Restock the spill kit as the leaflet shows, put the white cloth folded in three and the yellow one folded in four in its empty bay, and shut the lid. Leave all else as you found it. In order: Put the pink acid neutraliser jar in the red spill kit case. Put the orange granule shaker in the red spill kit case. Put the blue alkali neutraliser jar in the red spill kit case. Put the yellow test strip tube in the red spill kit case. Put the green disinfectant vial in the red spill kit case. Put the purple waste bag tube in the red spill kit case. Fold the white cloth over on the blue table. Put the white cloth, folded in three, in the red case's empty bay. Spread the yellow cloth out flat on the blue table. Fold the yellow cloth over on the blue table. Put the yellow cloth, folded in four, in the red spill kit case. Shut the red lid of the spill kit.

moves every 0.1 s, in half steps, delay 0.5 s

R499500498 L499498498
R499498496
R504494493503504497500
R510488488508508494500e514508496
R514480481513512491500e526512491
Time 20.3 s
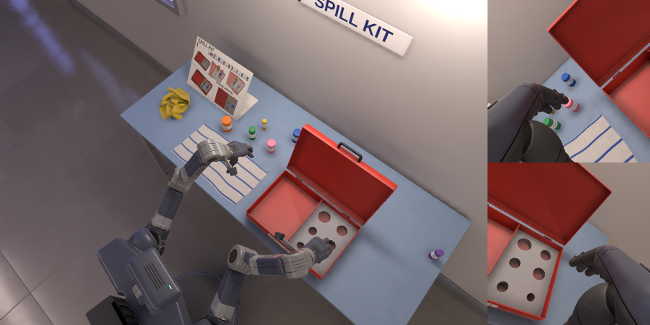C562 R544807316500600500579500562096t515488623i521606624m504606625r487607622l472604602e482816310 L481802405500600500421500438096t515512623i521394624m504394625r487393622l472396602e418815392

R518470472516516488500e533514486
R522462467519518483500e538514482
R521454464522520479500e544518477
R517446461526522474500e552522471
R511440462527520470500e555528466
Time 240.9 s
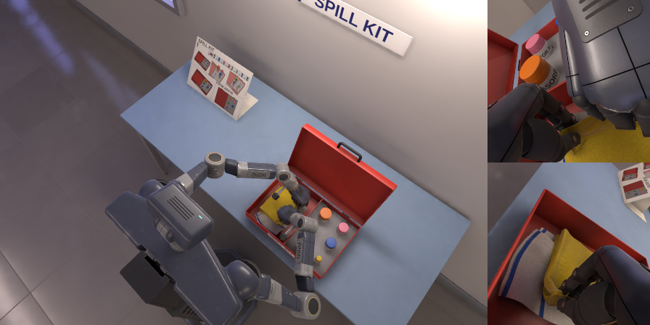C562 R528883368500600501440499580000t514537624i521551626m504551625r487548622l472549609e539837272 L547883388500600500417500555000t516459624i522445626m505446626r487453621l472451609e451819411

Rt505533484i498482491m501491495r500501500l500501501 Lt503469484i497520491m500509495r500498501l500498500
Rt503516493i499496497m501502498r499508500l498508501 Lt501487493i499506496m499499497r500491501l498491501
Rt501494499i500512500m500511499r500515500l499517501 Lt499508499i499489500m499489499r499479502l499482501
Rt501486500i500516500m500516500r500518500l501519500 Lt498517501i497487500m499486500r500481500l500480500
Rt501483502i500518500m500515501r501513499l502513499 Lt498520502i498486500m500487501r501487499l502487499
R498498499500500500500t500489501i500510500m500508501r500508500l501507499 Lt499512501i499493499m500493500r501495499l501493499
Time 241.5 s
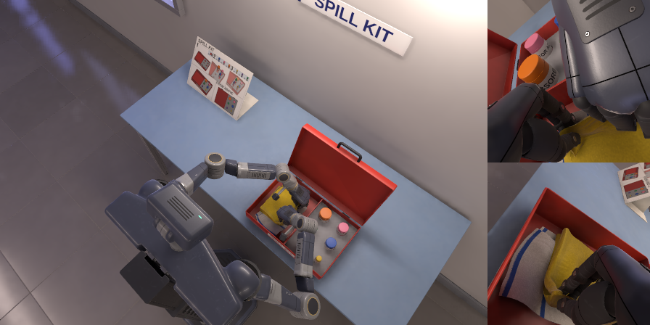C562 R528883368500600501441499580000t514537624i521551626m504551625r487548622l472549609e538838272 L547884388500600500417500555000t516459624i522445626m505446626r487453621l472451609e451819411

Rt500497500i500503499r500503500l501503500 Lt500503500m500498500l501498500
Ri500499500 Lm500501500
hold
R498500501
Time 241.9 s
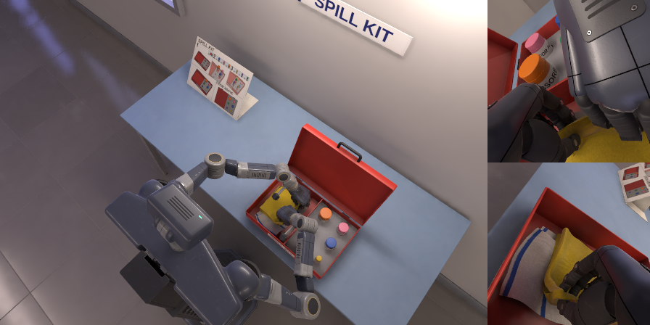C562 R528884368500600500441500580012t515534623i521560626m504562624r487562622l471565610e538838272 L547884389500600500417500555014t516465623i522437626m504436625r487435623l471435610e451819411

hold
hold
hold
hold
hold
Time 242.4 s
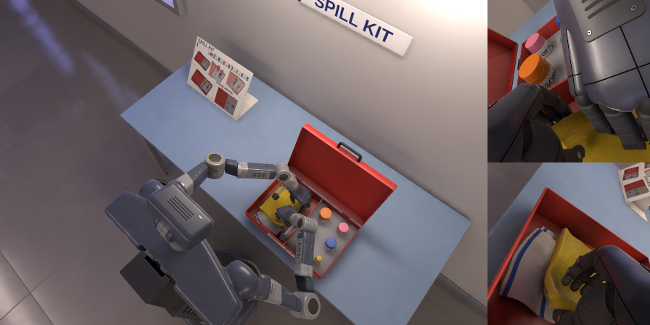C562 R528884368500600500441500580031t515524624i521569626m504570625r487570622l473572610e538838272 L547884389500600500417500555031t515476624i521430625m504431625r488430622l472428609e451819411

R496498501 L496496501
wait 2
R498500501 L496498499
hold
R498492499 L496492499
R498462499e516480502 L496460499
R496430499 L496424501
R496416499 L495410503e500452523
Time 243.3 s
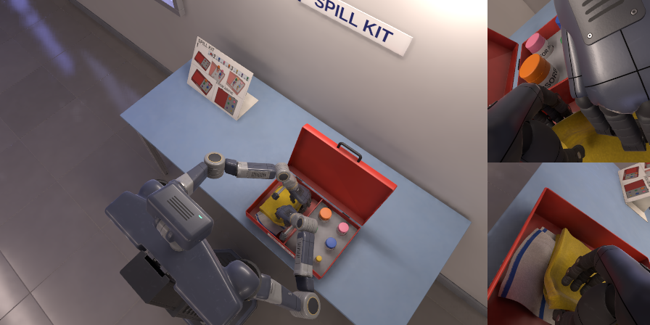C562 R527884369500600500441500580031t515524624i521569626m504570625r487570622l473572610e539838273 L547883389500600500417500555031t515476624i521430625m504431625r488430622l473428609e451819411

R499416498 L497410503500498500500t500504500i500496500m500495500r500495500l500495500
R513422485500508500500 L500408506495490495500t500505500i500495500
R532430469500516500500 L504410509492480491500
R549448452500522500500e501476452 L505420512489474487500e479472523
R563466439500528500500e490482439 L509430513488470484500
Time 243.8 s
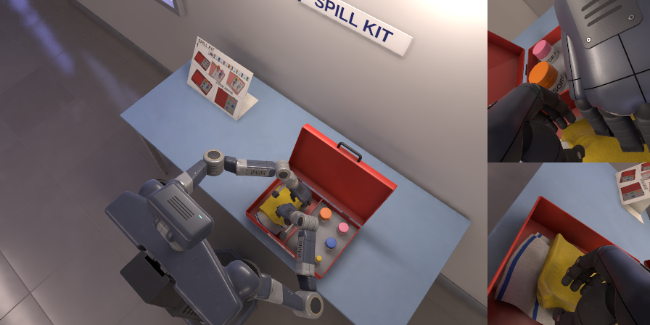C562 R527873369500600501441500580031t515524624i521569626m504570625r487570622l473572610e543832273 L547872389500600500417500555031t515476624i521430625m504431625r488430622l473428609e450812415

R569474434500532500500 L508434515488468484500
R569474434498532501500 L508436515488470484500
R568474436498530499500 L508436517488470484500
R568474436500532500500e480486453 L508436517488468484500
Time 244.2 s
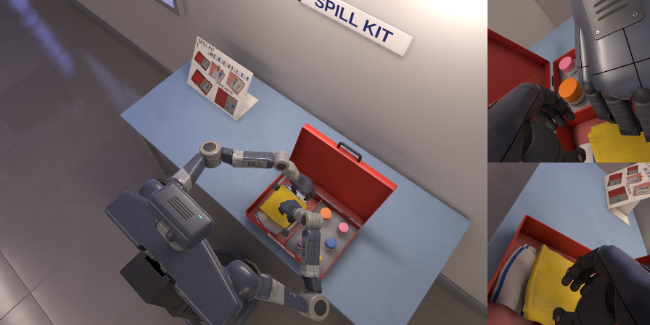C562 R531858365500600501446499584030t515524624i521569626m504570625r487570622l473572610e545828271 L548855390504600497413504548039t515480624i521426625m504426625r488426622l472424610e448807419

R569474434500532500500e482484455 L508434515488468484500
R569472434498530499500e484484462 L509434513486470484500e489472509
R568472436498530499500e486484469 L509436513486470484500
R566474436498532499500e487484471 L506436514488468484500
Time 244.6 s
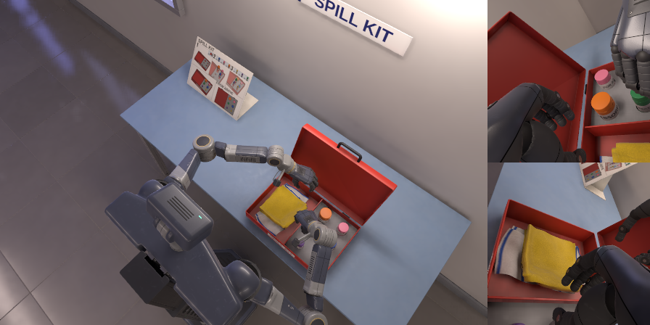C562 R546852351500600501466499594030t515524624i521569626m504570625r487570622l473572610e541826257 L551840393517598491405519526040t515481624i521425625m504426625r488426622l472424609e442802424

R566474436500532500500e489484474 L506436514488468484500
R569472434500532500500e492480477 L508436515486468484500
R569472434498532499500e495480482 L512436516486468484500
R568474436499530498500e498478485 L517436515488470484500
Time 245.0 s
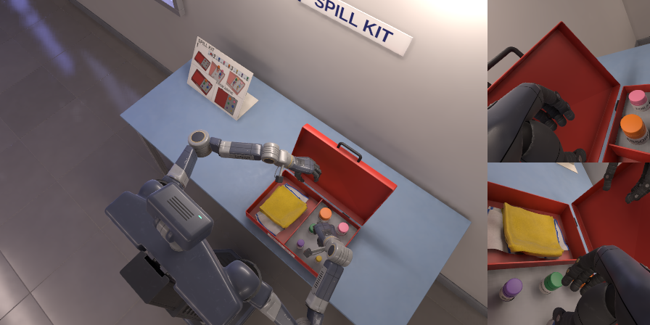C562 R562846336500600500490499599030t515524624i521569626m504570625r487570622l473572610e536823246 L554825397532594487405532501040t515481624i521425625m504426625r488426622l472424609e438796426

R568474436501530498500e500474485 L534436520487470486500
R563474439500530500500 L552440529487470486500
R538484463498518499500 L569446534489474487500
L579454537491478487500
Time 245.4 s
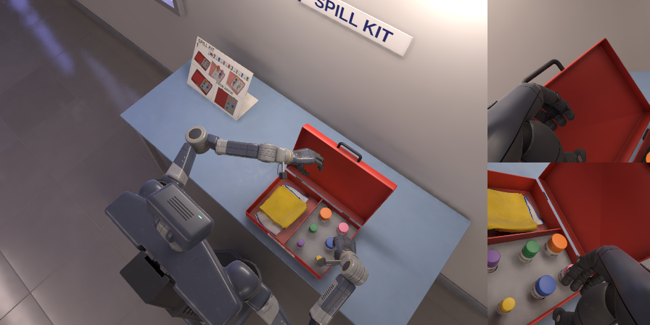C562 R580840320499600500518500598030t515524624i521569626m504570625r487570622l473572610e533818239 L557809401548587488414543471040t515481624i521425625m504426625r488426622l472424609e438791427

L585460539493480490500e573478442
L581464536494482490500e573472433
L548478520498488493500
R496498499
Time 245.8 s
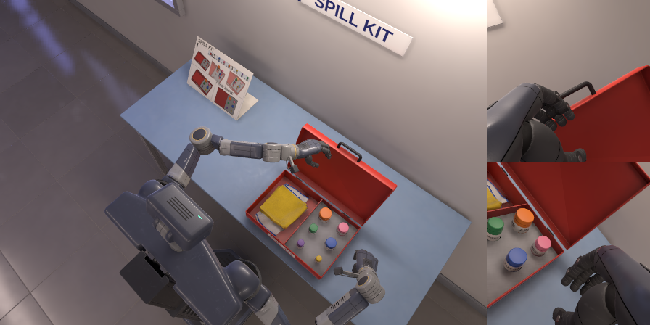C562 R593835308499600500537500593030t515524624i521569626m504570625r487570622l473572610e532814237 L565797405558581491426547451040t515481624i521425625m504426625r488425622l472424609e444789424

L495498503
hold
hold
hold
